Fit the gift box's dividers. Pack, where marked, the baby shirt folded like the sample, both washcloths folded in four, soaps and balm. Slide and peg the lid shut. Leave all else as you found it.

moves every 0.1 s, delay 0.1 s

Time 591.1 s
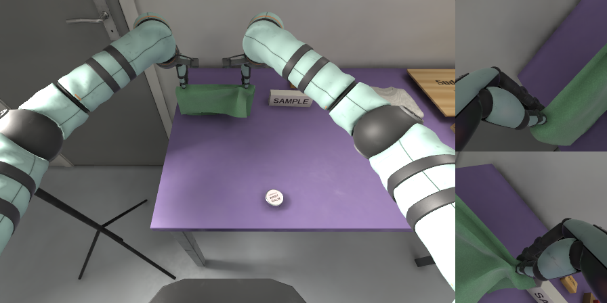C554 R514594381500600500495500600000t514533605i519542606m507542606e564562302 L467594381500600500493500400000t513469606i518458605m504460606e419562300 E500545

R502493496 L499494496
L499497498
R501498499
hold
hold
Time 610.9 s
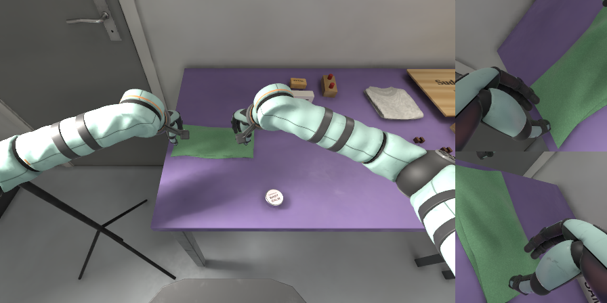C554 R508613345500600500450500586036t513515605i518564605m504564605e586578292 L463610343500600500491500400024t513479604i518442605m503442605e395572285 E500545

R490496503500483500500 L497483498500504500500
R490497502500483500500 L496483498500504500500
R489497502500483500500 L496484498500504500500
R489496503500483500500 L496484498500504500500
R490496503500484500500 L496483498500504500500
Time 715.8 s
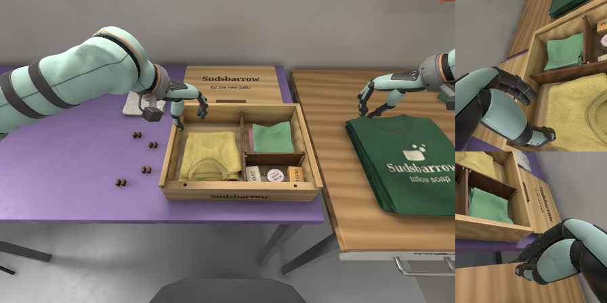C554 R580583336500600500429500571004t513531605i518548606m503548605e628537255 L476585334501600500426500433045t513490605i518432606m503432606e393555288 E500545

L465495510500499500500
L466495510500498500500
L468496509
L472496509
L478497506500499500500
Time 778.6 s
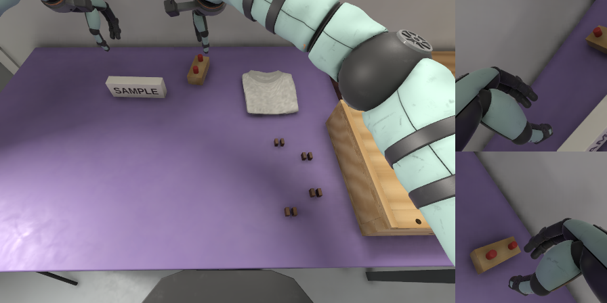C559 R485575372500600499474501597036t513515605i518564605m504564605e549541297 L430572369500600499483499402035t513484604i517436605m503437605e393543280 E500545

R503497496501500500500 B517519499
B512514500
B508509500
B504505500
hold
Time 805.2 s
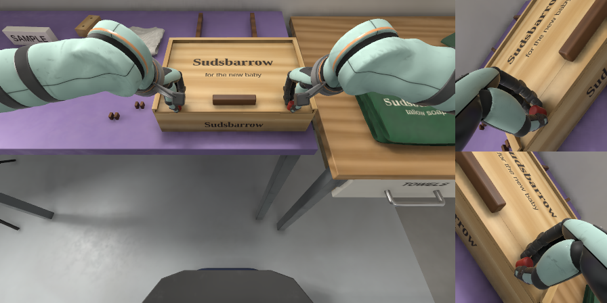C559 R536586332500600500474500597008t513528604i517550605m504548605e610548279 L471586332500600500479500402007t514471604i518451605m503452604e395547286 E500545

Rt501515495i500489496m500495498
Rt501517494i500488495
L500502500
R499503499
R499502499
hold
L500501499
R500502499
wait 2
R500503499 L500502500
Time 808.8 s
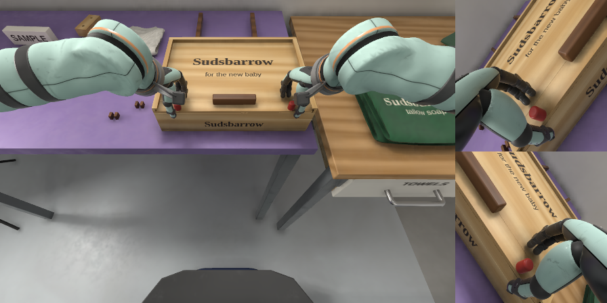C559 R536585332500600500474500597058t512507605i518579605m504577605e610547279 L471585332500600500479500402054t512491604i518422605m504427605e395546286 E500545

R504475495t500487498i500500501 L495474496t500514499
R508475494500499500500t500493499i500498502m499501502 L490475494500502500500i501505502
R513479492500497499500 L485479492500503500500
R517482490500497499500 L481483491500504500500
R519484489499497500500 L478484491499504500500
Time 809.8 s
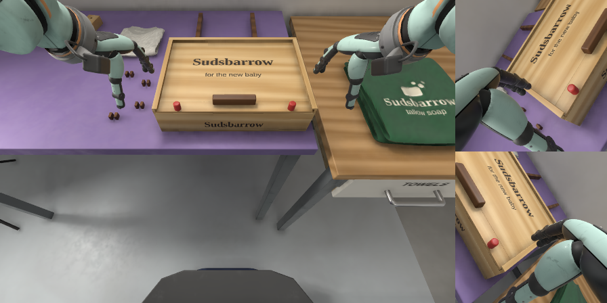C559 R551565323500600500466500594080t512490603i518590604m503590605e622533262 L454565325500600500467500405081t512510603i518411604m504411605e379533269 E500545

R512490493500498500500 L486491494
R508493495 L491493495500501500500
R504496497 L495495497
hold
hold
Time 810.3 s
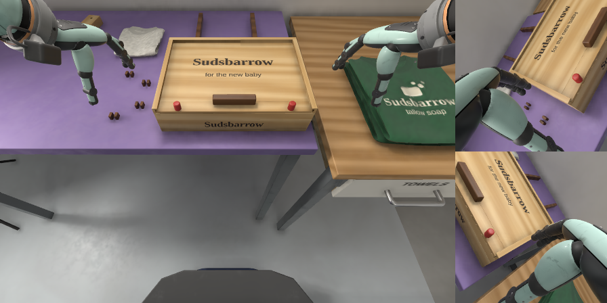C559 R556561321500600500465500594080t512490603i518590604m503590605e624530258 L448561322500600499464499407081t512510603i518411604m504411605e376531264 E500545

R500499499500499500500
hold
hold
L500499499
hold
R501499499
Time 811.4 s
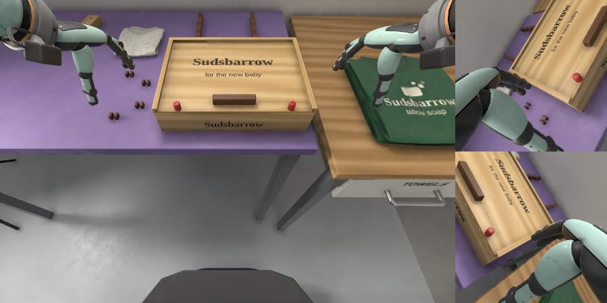C559 R556561321500600500464501593080t512490603i518590604m503590605e625530257 L448561323500600499464499407081t512510603i518411604m504411605e376531264 E500545

hold
hold
hold
hold
hold
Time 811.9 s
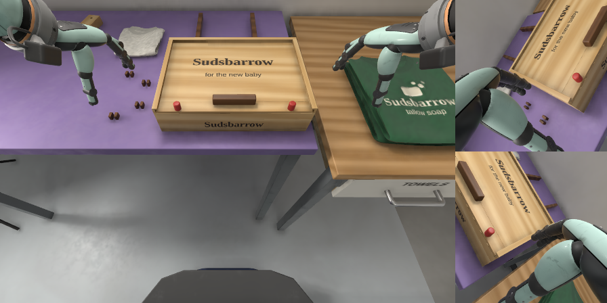C559 R556561321500600500464501593080t512490603i518590604m503590605e625530257 L448561323500600499464499407081t512510603i518411604m504411605e376531264 E500545

hold
hold
hold
hold
hold
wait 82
done
